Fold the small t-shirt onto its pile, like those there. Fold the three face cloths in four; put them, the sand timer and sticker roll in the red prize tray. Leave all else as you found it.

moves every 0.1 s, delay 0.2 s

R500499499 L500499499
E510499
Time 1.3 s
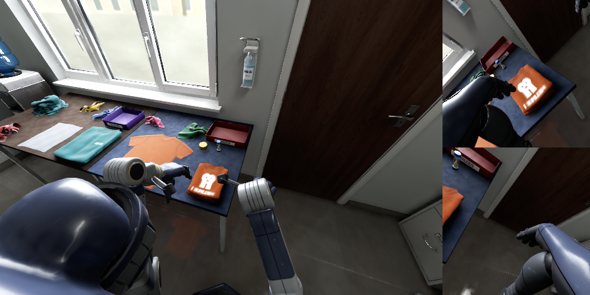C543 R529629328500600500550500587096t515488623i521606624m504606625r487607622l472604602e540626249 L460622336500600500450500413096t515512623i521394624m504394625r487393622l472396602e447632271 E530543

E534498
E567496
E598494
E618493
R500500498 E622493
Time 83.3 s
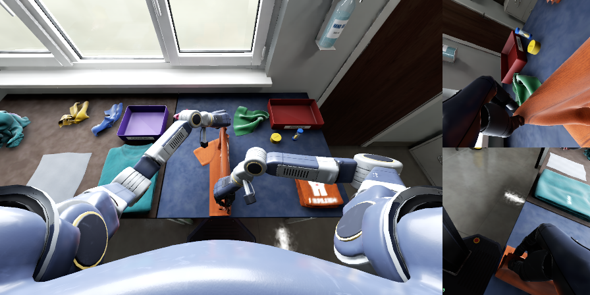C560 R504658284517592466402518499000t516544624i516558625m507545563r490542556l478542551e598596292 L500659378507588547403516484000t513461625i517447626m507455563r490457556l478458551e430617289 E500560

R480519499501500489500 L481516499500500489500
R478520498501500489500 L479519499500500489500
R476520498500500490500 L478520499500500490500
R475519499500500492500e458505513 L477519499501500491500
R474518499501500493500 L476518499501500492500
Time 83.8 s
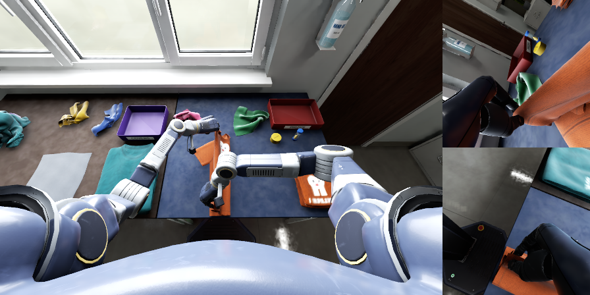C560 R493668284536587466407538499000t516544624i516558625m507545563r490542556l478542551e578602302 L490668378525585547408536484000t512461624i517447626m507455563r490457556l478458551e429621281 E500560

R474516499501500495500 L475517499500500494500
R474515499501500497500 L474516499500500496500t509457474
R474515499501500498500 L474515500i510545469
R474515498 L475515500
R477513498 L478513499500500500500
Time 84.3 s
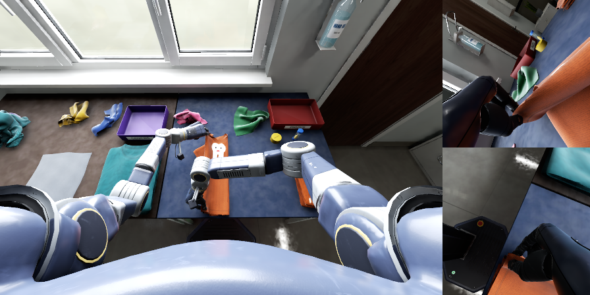C560 R479678284546582466412548499000t516544624i516558625m507545563r490542556l478542551e556604306 L477677378535581548413547484000t511458624i517446626m507455563r490457556l478458551e430621281 E500560

R482511499 L482510499t512462476
R487508499 L487508499
R491505499e489498500 L492505499
R496502499 L496502499
hold
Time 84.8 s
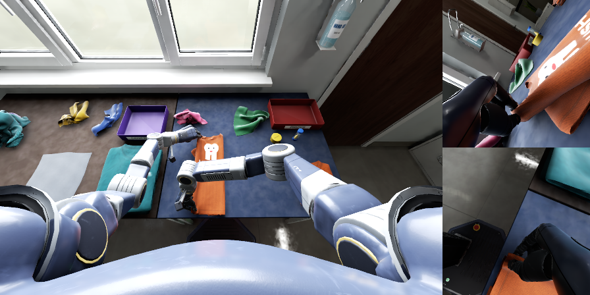C560 R469684283546582466413549499000t516544624i516558625m507545563r490542556l478542551e543606305 L467684378536580548413547484000t509455622i517447626m507455563r490457556l478458551e429618286 E500560

R501500499
hold
hold
hold
L501499499
R502499499 L502499499
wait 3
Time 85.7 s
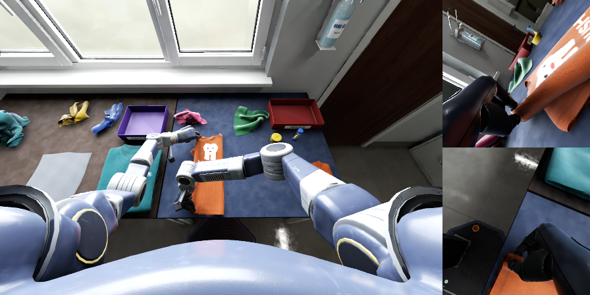C560 R468684284546582466412548499000t516544624i516558625m507545563r490542556l478542551e542605305 L466684378535581547413547484000t508455622i517447626m507455563r490457556l478458551e429618286 E500560

R499500499 L499499499
R497501499t504533481i507467482m500499502r500500501l500500501 L497499499t511469482i508538476m500500502r500500501l500500501
Rt501510494i503486494m500498504r500500502 Lt508491495i502515492m500501505r500501504l501502503
R500500499499500501500t499487500i499505500m500497508r500499505l501497505 Lt507513501i499490499m500502510r500502508l501503506
Rt499482501i499511501m500499506r500498508l501498505 L501499499t507519502i499484499m500501509r500502505l500502504
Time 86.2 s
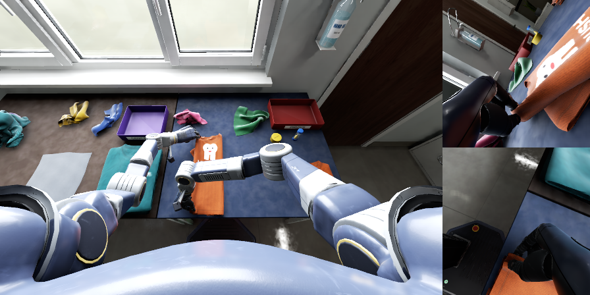C560 R467685284546582466412548499000t516544624i516558625m507545563r490542557l478542551e541605305 L465684378535581547413547484000t508456622i517447626m507455563r490457556l478458551e429617287 E500560

R501499499500500500500t499481500i498513501m500500504 Lt508520503i498482500m500502505l500501503
R501499499t499488500i499509501m500500502r500499505l500500502 Lt503513501m500500502r500500502l500500502
Rt500496500i500502500m500500502l500500502 Lt500504500i499497500m500500501l501501502
Rt500501500m500500502 Lt499499500r500500502l501500502
Rm500500502l500500502 Li500502500r500500502
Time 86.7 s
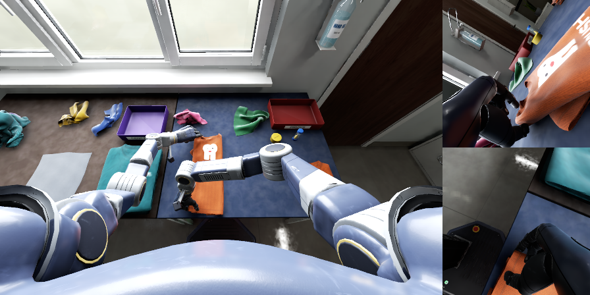C560 R467684283545582466412548499017t515524624i515569625m507543571r490540565l478540557e541605305 L465684378535581548413547484018t516477624i515430625m507457573r490460563l478461557e429617287 E500560

Rl501500501 Lr500500502
Rm499501502l501500501 Ll500500501
R500499499t500495500i500505500 L500498499t500505500i500495501
R498494501t500489500i500510500 L498494497t500510500i500490501
R495489502 L495488495t500510500e491502491
R492483504 L491482493i500494500e488504486
R491479506501501500500 L488479491500499500500
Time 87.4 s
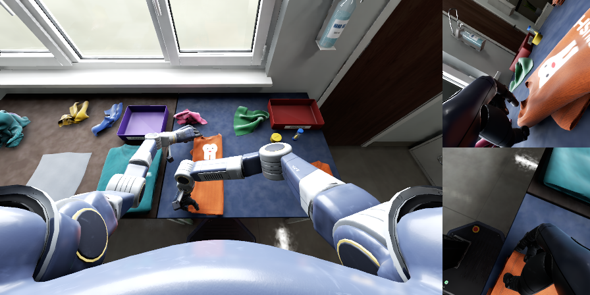C560 R466683284545582466412548499026t515519624i515576625m506543574r490540566l479540559e540605305 L464683377535581547413547484025t515481625i515424626m507457574r490459566l479461559e428618286 E500560

R495479509503505503500 L488481489497495502500
R502481511504509506500 L490484488494491504500
R507483511505510507500 L491485488493489505500
R509484511505510507500e528499503 L491486488493488505500
R510486511505511507500e530499501 L491487489492488505500
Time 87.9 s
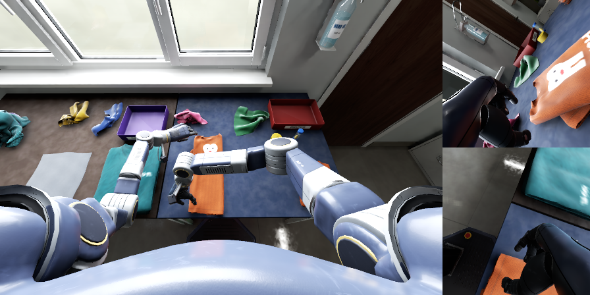C560 R464673289537586466410543509032t515514624i515579625m506544574r490540566l479540559e544602308 L458673373527585546414542473032t515486625i515421626m507457574r490459566l479461559e424622273 E500560

R512487512505511508500 L491489489492488505500
R516488511506510508500 L492490489493488505500
R520489511506510507500 L493491489493488505500
R524491511505510507500 L494491490492489505500
R527492511505511507500e541504482 L494492490492489505500
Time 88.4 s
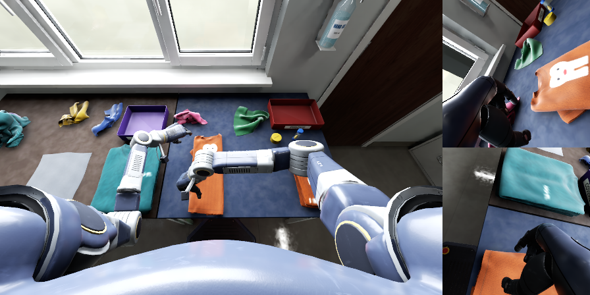C560 R470666296517594470409527531032t515514624i515579625m506544574r490540566l479540559e561603307 L452668367509592538419529449032t515486625i515421626m507457574r490459566l479461559e428626261 E500560

R532493511505511507500e544502478 L494494490492488505500
R536494512505510507500e546499473 L496495490493488505500
R539495511505510507500e546496470 L497495490493488505500
R539496510505509506500e543492470 L498496490492488505500
R535498508504507505500 L499498492493490504500
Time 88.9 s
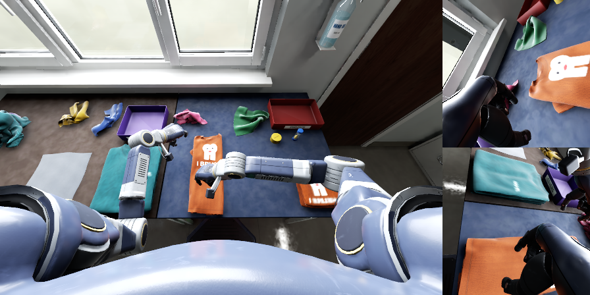C560 R485662303498597478415510551032t515514624i515579625m506544574r490540566l479540559e585605295 L448665361494597524431514429032t515486625i515421626m507457574r490459566l479461559e433628256 E500560

R529499506502505504500 L499499493495492504500
R521500504501504502500 L499499495496494503500
R515500502501503501500 L500499496497495502500
R508500501
hold
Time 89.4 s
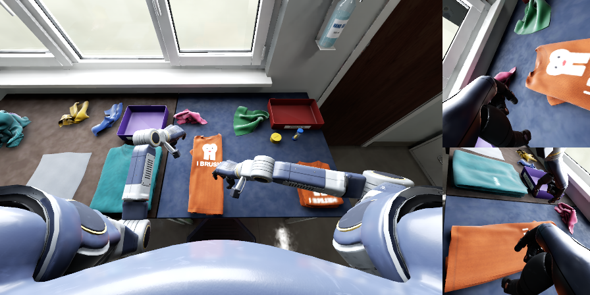C560 R501661307488598484421500561032t515514624i515579625m506544574r490540566l479540559e602600282 L446664357484598512443501418032t515486625i515421626m507457574r490459566l479461559e434628256 E500560

hold
hold
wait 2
R499500499
hold
hold
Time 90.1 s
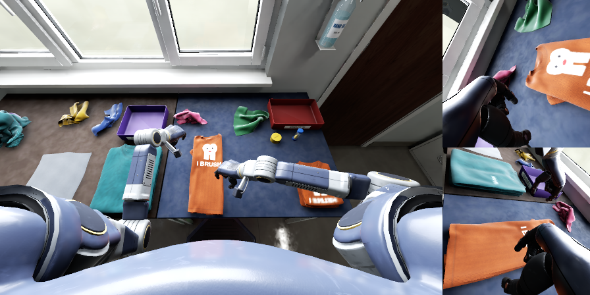C560 R502661308488598484421500561032t515514624i515579625m506544574r490540566l479540559e604599280 L447664357483598511444500417032t515486625i515421626m507457574r490459566l479461559e435628256 E500560

hold
R500499502500502501500t500494500i500506500 L500500497500499499500t500506500i500494500
R500499504500505501500 L500500494499497497500
R500500507499507501500 L501499492498495495500
R500501509499509502500 L502500490498494494500
R501502512499512502500 L503501488497492492500
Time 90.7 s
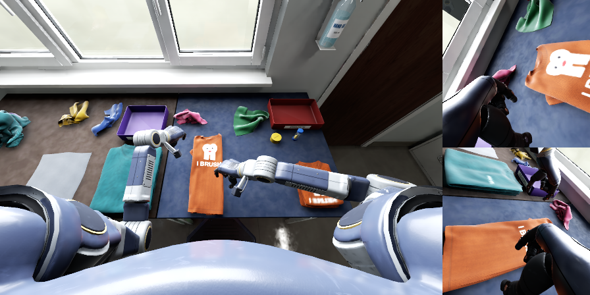C560 R502661309486598484424500565039t515510624i515584625m506544574r490540566l479540559e604600279 L447664356486599510447501415039t515490625i515416626m507457574r490459566l479461559e436628255 E500560

R501503513499514503500 L504502485497491491500
R500505514499515503500 L506503485497490491500
R500506514498515503500 L507504485496490491500
R500506513498514503500 L508505485496490491500
R500507513499514503500 L509506485496491491500
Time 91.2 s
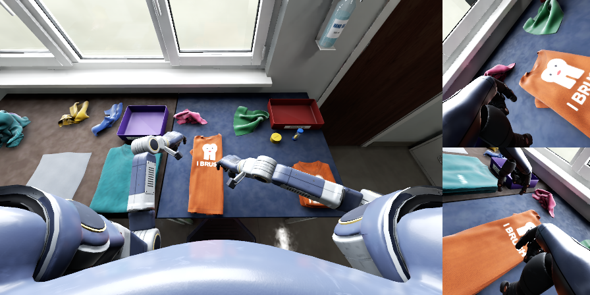C560 R501663317477596486442498582040t515509624i515585625m506544574r490540566l479540559e600608271 L450665349501600503462504408040t515491625i515415626m507457574r490459566l479461559e443629249 E500560

R500509513499515502500 L509507485497491490500
R499510512499515502500 L510508485497490490500
R499511512499515503500 L511509485496490491500
R498512512499514503500 L511510485496490491500
R498513512499514503500 L511513485497490491500e526493489
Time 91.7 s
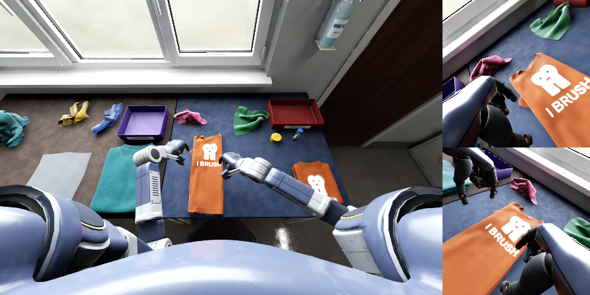C560 R501668324469595491467499595041t515509624i515585625m506544574r490540566l479540559e592616261 L456669341519598498480502402040t515491625i515415626m507457574r490459566l479461559e454628242 E500560

R498516511499515503500 L512516486498491491500e527492490
R496520509499513502500 L512519488499492492500
R494522507500510502500 L510521490500494494500
R494518505500508502500 L508518493500496495500
R495514503500506501500 L506513495500497497500
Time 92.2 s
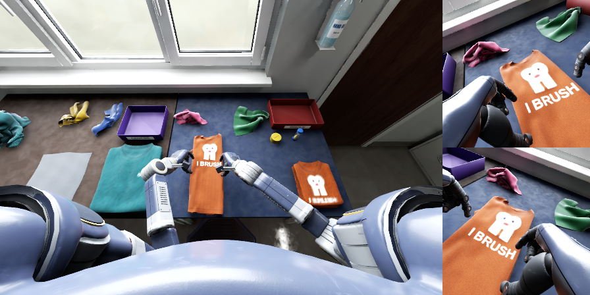C560 R499677331462593497493500600041t515509624i515585625m506544574r490540566l479540559e580624253 L463678334535594499497500400040t515491625i515415626m507457574r490459566l479461559e467625236 E500560

L503507497500498499500
R500502500
hold
hold
hold
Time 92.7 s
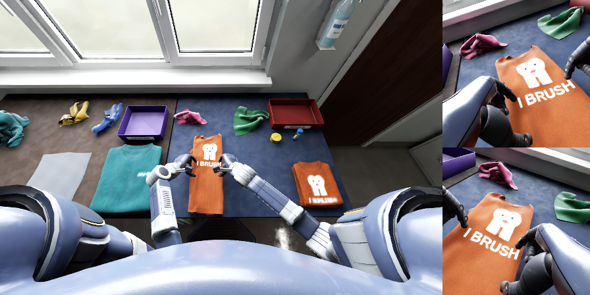C560 R498683333461592500499500600041t515509624i515585625m506544574r490540566l479540559e574626251 L465683332539592500501500400040t515491625i515415626m507457574r490459566l479461559e470624235 E500560

L499499499
R499500499 L499500499
R499502499 L500502499
R499504499 L501504499
R499507498 L501506499
R499508498 L500508499
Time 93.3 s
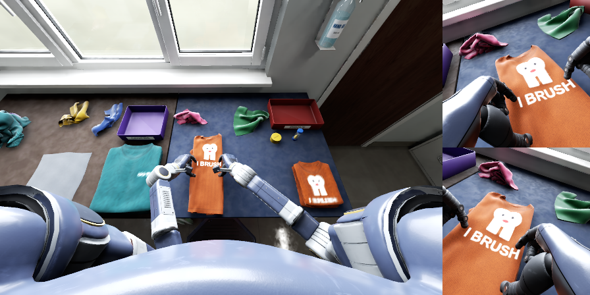C560 R497683333461592500499500600041t515509624i515585625m506544574r490540566l479540559e573626251 L465683332539592500501500400040t515491625i515415626m507457574r490459566l479461559e470624235 E500560

R499508499 L500508499
R499507499 L500507500
R499505499 L500505500500500499500
R499503499 L501503499
L501502498500500500500
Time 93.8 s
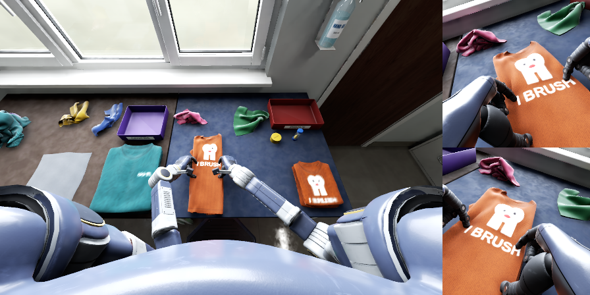C560 R497687332461592500499500600041t515509624i515585625m506544574r490540566l479540559e572626251 L465687332539592500501500400040t515492625i515415626m507457574r490459566l479461559e469624235 E500560

Li500500499
Ri499501500 Li500500499
hold
R500501499t500507500i500495500 Lt500495500i500506500
R500502500t500506500 L501503499t500496500
Ri500495500 Lt500496500
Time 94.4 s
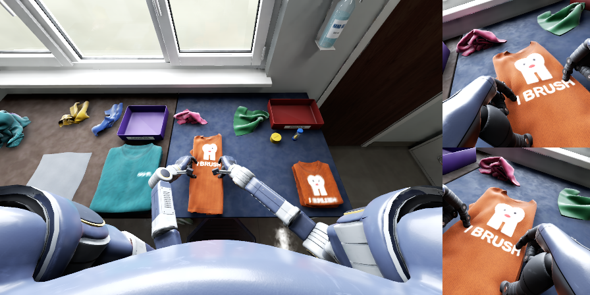C560 R497688333461592500499500600041t515508624i515585625m506544574r490540566l479540559e571626251 L465688333539592501501500400041t515492625i515415625m507457574r490459566l479461559e469624235 E500560

Rt499504500i500495500 Lt499496500i500506501
Ri500495500 Li500505500
Rt499504500i500495500 Li500505500
Ri500495500 Lt499496500i499505500
Rt500504500i500495500 L501503498i499505500
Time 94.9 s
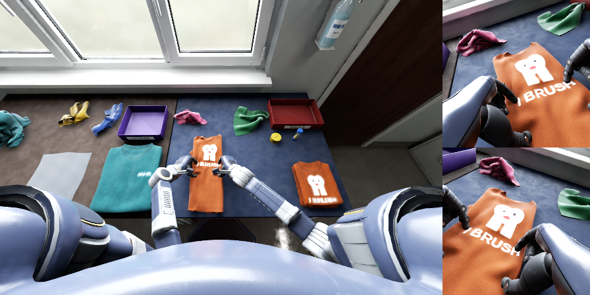C560 R497688333461592500499500600032t516514624i515579625m506544574r490540566l479540559e571626251 L465688333539592501501501400034t516488625i515420625m507457574r490459566l479461559e468624236 E500560

Ri500495500 Lt499496500
Rt499504500i499495500 Lt499496500i500505500
Rt499504500i499495500 Lt499495500i500505500
Rt499504500i499495500 Li500505500
Rt499504500i500494500 Lt499495500i500505500
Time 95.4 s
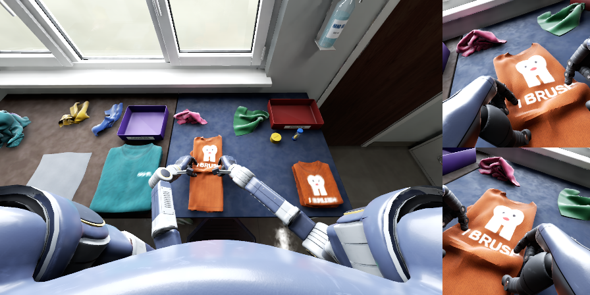C560 R497688333461592500499500600026t516518624i515574626m506543574r490540566l479540559e571627251 L465688333539592501501501400029t516485625i515423625m507457574r490459566l479461559e468624236 E500560

Rt499504500i500494500 Lt499495500i500505500
Rt499504500i500494500 Lt499495500i500506500
Rt499504500i500494500 Lt499495500i500506500
Rt499504500i500493500 Lt499494500i500506500
Rt499505500i500493500 Lt499494500i499506500
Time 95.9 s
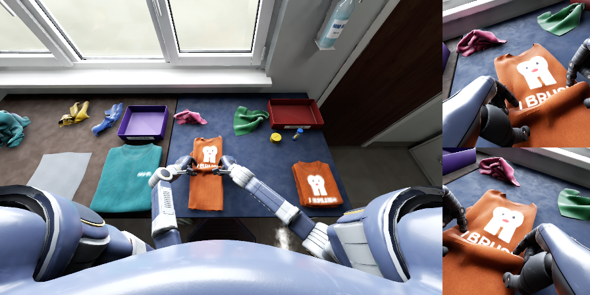C560 R497688333461592500499500600018t516522624i515568626m506543574r490540566l479540559e571627251 L465688333539592501501501400022t516479625i515428626m507457574r490459566l479461559e468624236 E500560

Rt499505500i500493500 Lt499494499i500507499
Rt499505500i500493500 Lt499493499i500507499
Rt500505500i501492500 Lt499494499i500507499
Rt499505500i501492500 Li500505500
Rt499506500i501492499 Lt499496500i500504500
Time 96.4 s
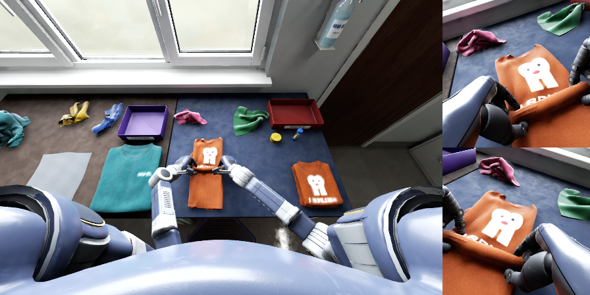C560 R497688333461592500499500600008t516528625i516559626m506543574r490540566l479540559e571627251 L465688333539592501501501400011t516472624i516435625m507457574r490459566l479461559e468624236 E500560

Rt499506500i501491498 Lt499496500i500505500
Rt499507499 Lt499496500i500505500
Rt500512497i502489496 Lt499495500i500506500
Rt502528489i505473487m501500497r500500497l500500498 Lt499494500i501506500
Rt504543478i509461474 Lt499494499i500501499
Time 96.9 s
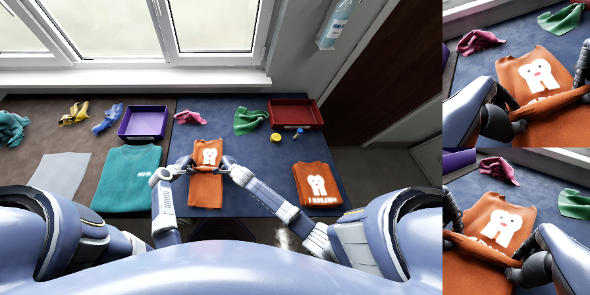C560 R497688333461592500499500600002t516531626i517552626m506543574r490540566l479540559e571627251 L465688333539592501501501400005t516469625i515440626m507457574r490459566l479461559e468624236 E500560

Rt506547474i510458469m500500497l501500497 Lt499493499
Rt505546475m500500497r500500497 Lt499495499i501506499
Rm500500497l501501498 Lt501482493i504521493m500500499r500500499l500499499
Rm500500497r500500497l500500498 Lt503468485i507536483m500500497r500500497l501500498
Ri510457469m500500497r500500497l500500498 Lt505457475i509543471l501500497
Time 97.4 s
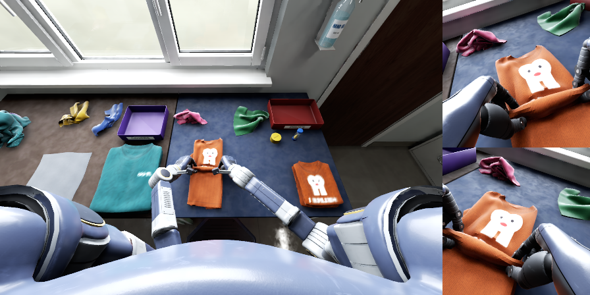C560 R497688333461592500499500600000t516534625i517550625m506544570r490540562l479540556e571627251 L465687333539592501501501400001t516465625i516442626m507457574r490459566l479461559e468624236 E500560

Rm500500497l500500498 Li507541472m500500497r500500497l501500497
Rm500500497r500501497l500501498 Lm500500497r500500497
Rm500500497l500501498 Lm500500497l500500498
Rr500501498l500501498 Li509541472m500500497r500500497l500500498
Rm500501498r500501498 Li509542472m500500497l500499498
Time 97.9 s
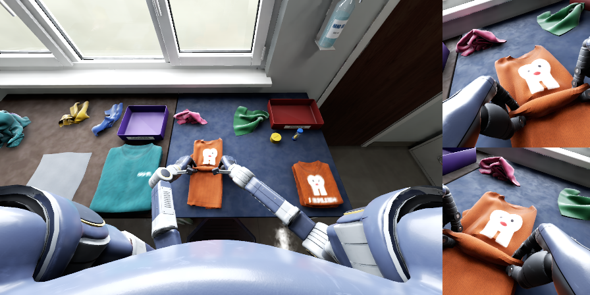C560 R496688333461592500499500600000t516535625i517551625m506544565r490540558l478541553e571627251 L466688333539592501501500400000t516462624i516446626m507457569r490460562l479461556e468624236 E500560

R501501500l500501499 L500502499m500500497r500500497l500499498
R501498499m500501499r500501499 L500499499m500500497l500499498
R501494499r500502499 L500496499m500500497r499499498l500499498
R500490500 L500490499m500499498
R500485499 L500485499r500499499l500499499
R500480498 L500480499m500499499r500499499l500499499e505498500
